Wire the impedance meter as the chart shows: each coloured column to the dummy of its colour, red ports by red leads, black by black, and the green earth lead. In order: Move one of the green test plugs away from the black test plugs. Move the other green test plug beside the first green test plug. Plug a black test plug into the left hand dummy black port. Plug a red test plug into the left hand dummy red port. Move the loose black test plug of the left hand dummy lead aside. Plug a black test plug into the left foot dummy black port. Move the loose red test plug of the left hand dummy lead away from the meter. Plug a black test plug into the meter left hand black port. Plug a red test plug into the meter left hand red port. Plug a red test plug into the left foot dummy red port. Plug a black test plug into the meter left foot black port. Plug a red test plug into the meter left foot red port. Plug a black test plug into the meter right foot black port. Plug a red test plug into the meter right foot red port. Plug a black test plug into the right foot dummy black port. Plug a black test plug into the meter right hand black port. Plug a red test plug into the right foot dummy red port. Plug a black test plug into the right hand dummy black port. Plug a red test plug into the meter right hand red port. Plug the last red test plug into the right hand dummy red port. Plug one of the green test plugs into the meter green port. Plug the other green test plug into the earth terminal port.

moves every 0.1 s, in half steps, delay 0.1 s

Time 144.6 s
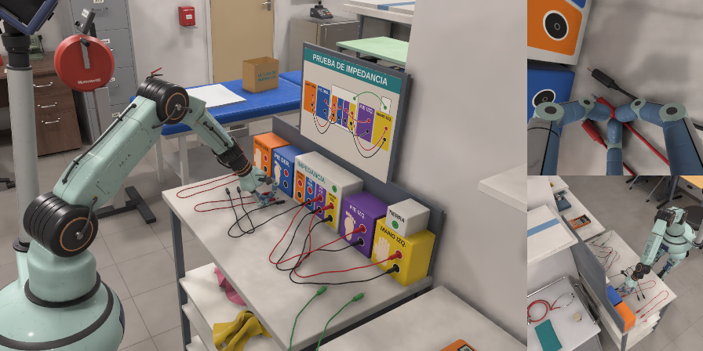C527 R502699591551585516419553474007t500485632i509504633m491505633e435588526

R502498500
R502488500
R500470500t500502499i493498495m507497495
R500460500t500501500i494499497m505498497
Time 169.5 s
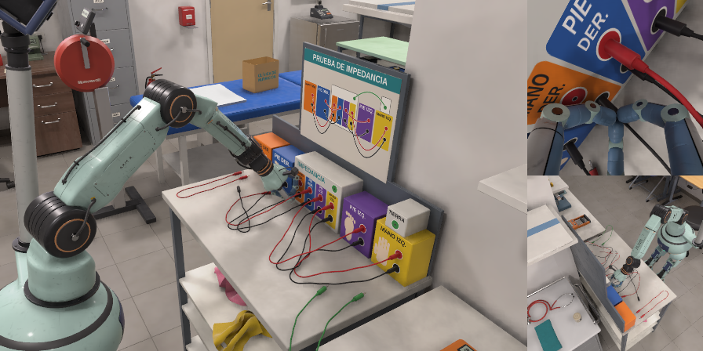C527 R523690582560578519438561450003t500492629i509506633m492506633e442586519

R502502500
R498502498
R498502498
hold
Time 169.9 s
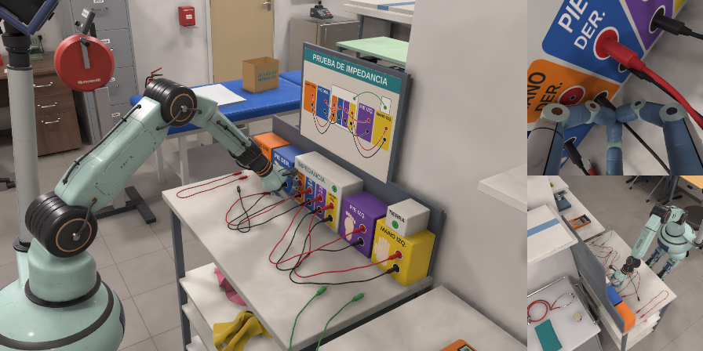C527 R523690582560577520438561450002t500492630i509504633m492503633e441586519

Rt500500501m507497496
Rt500499501i494498496m506498496
hold
Rt500498501i497500497m503500497
Rt500495503i501503499m498503499
Rt500493502i505504499m495505499
Rt500493503i505505500m494505500
Rt500494502
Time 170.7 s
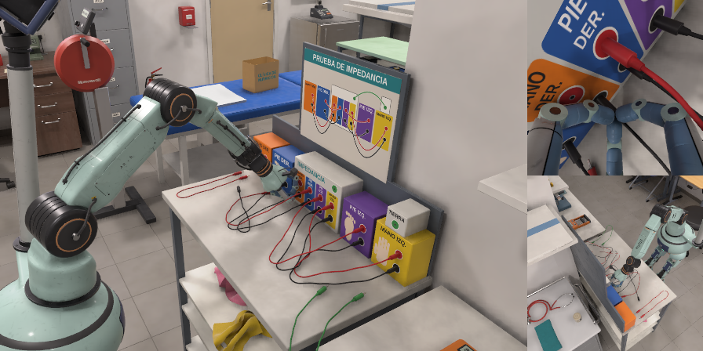C527 R523690582560577520438561450009t500487631i511506632m489506632e441586519

Rt500498501m498501500
Ri501500500
R496498498
R484488493
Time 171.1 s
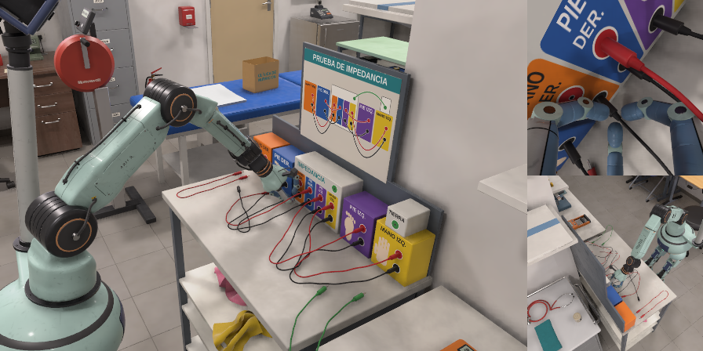C527 R523690582560577520438561450016t500484633i514508633m486508632e441585519

R471476489
R461472484
R463474484
R476484491
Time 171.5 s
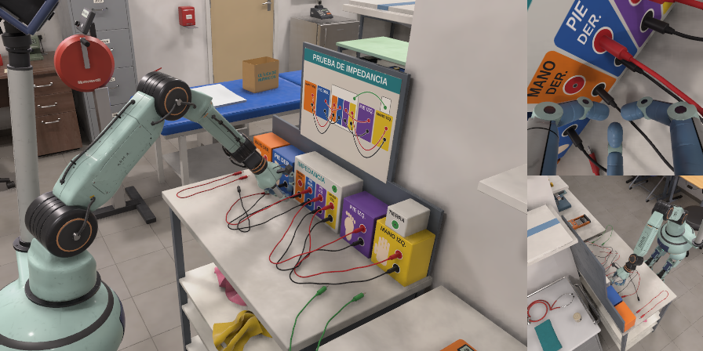C527 R516685579561577520438561451016t500484633i514508632m486508632e436578516

hold
hold
hold
R479498529506512504500t500505500i496498500m504498500
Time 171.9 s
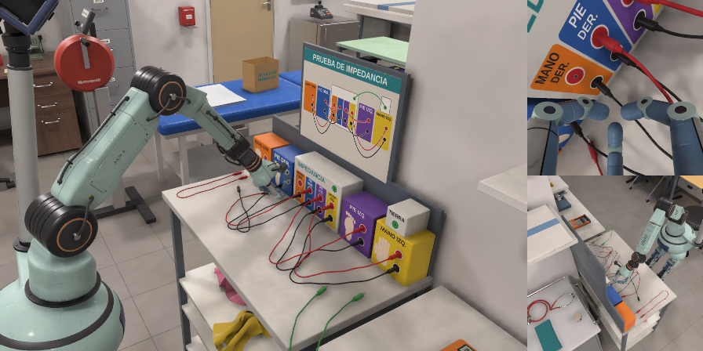C527 R515684579560577520438561451016t500484633i514508632m486508632e436577515

R455500562512526509500
R438510579511534515500i496498500m504498500
R434518581511536517500t500502498i497498498m503498498
R436528575511534519500t500500499i499500500m500499500
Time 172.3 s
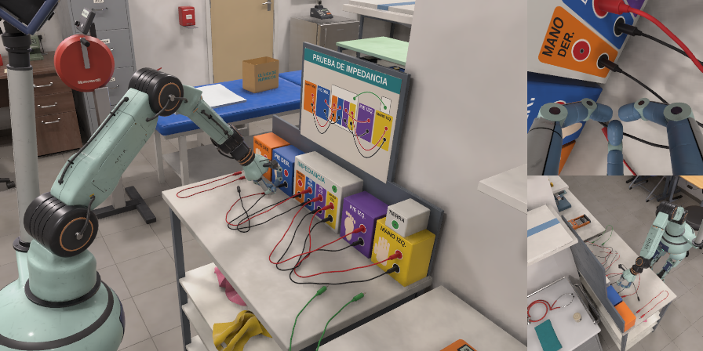C527 R504685591557581514425558468008t500488633i511506633m490506632e431583525

R443532563509528518500t500502499i497499499m502498499
R466522538505516512500t500503498i495497497m504497497
R489508513502506504500
Rt500499501i502501501m499501501
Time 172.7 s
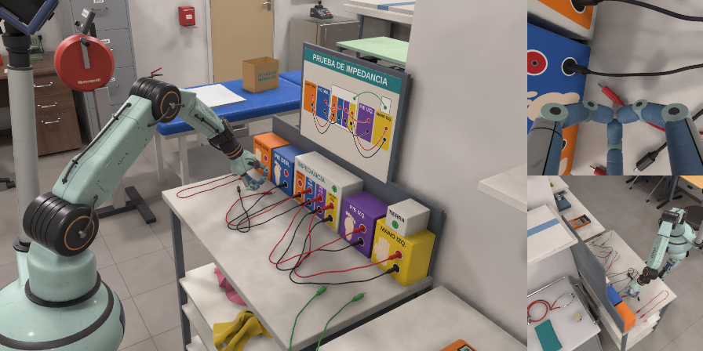C527 R494691602551586508416551485001t500491631i507504631m492504630e429589531

Rt500498502
hold
R500500500
R504504500t500493501i506504501m493504501
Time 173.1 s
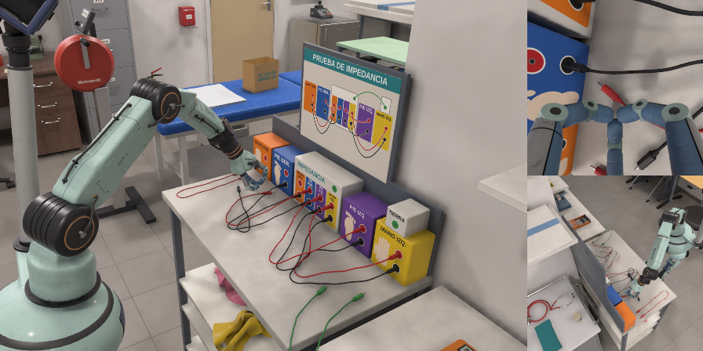C527 R494691602551586508416551485006t500489632i510506632m491505632e429589531

R514510499m494504501
R520518499t500494500i505503500
R518522501
R514522501
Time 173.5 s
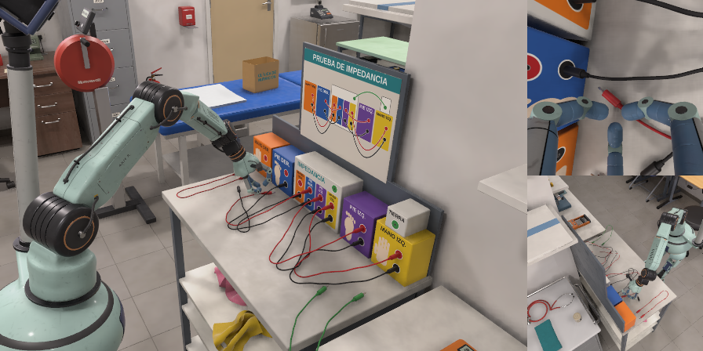C527 R497694602551586508415551485019t500482633i515509632m485509633e431592532

R510520501502500500500
R506520500
R504518500
R502512500
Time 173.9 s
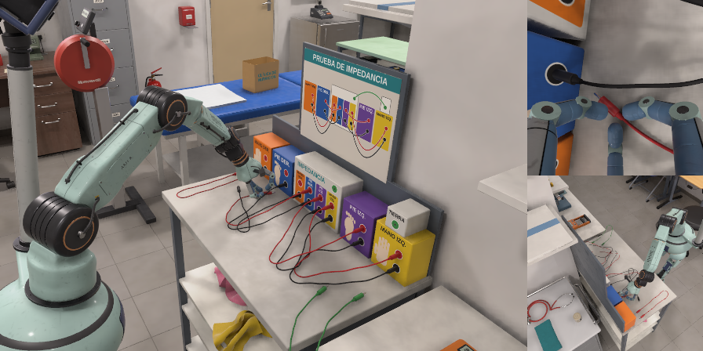C527 R499698602550586509415551485020t500482632i515509632m485509633e433595533

hold
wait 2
Rt500505500i496498501m504498500
hold
Rt500505500m504498500
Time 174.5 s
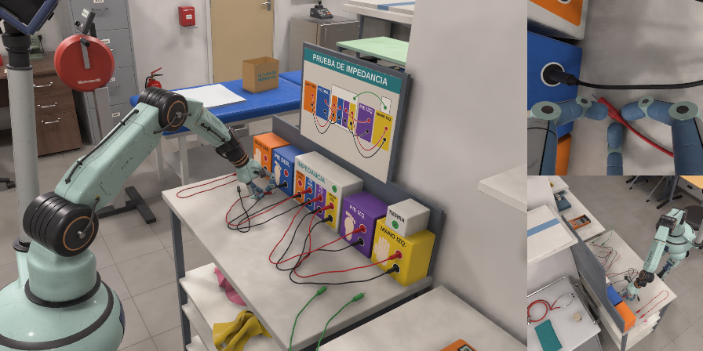C527 R499699602551586509415551485016t500484632i514508632m486508633e433595533

Rt500499500i495498500m505498500
Rt500499500i495497500m504498500
Ri495497500m504497500
Ri495497500m499500500
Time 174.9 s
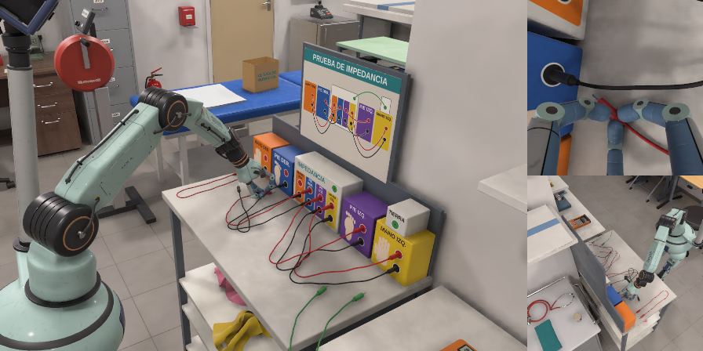C527 R499699602551586509416551485008t500485632i509505633m490505633e433595533

Rt500502499i497499498m503499498
Rt500504498i496498496m506498496
Ri496499495
R500498500
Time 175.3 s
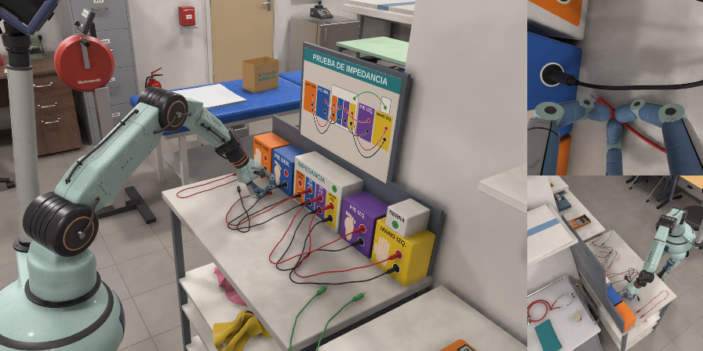C527 R499699602551586509416551485007t500486631i508504633m490505633e433595533

R500492500t500501500
R500478500t500500501i496499497m505499497
R500462500t500501500i495498497m505498497
R500464500
